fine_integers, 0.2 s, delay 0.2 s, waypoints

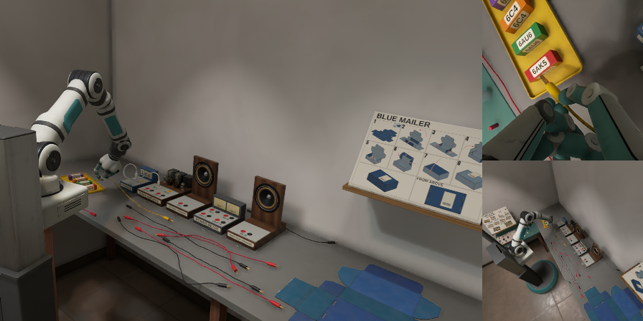R 648 228 91, 9 52 -85, -45 -74 -50, 21, tips 0 23 110, 7 -4 143, -16 -18 82, -7 6 144, -16 -5 147. Base. Camera -771 -934 787, 91 29 -30, 33 -94 9
64779,22837,9117,-25088,6268,596,2114,0,2310,11021,738,-422,14328,-1586,-1788,8231,-651,578,14370,-1576,-537,14684,0,0,0

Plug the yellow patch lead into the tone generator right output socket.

66298,26814,9685,-25996,5589,62,1965,0,2830,9993,-255,191,13628,-1232,-1676,9375,252,-205,13666,-1541,-498,14664,-2,26,1
